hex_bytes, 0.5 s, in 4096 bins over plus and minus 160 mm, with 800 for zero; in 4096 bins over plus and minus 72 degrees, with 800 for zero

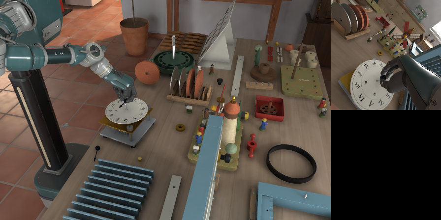R -168 657 911, 0 100 0, 100 0 -8, 8, tips 15 34 124, 24 58 125, 6 57 125, -10 43 56, -22 42 51. Base. Camera 1622, -1 62 79, 100 2 0

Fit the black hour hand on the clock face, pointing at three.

7F27F3842800800800FFF800800800800800800800800800800800800800800800800800800
